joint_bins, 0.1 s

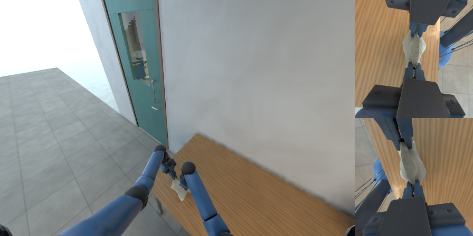R joints -23 7 94 0 -101 -28, 449 -58 148, 0 1 -100, 77 -63 -1, 8. L joints -11 31 51 29 -100 -122, 514 23 145, -38 -41 -83, -73 69 0, 8. Torso joints 797. Base. Head 0 38. Camera 117 0 977, 79 0 -62, 0 -100 0

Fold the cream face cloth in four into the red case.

128 128 127 128 129 128 13 128 129 125 128 130 127 12 132 128 128 128 128 128
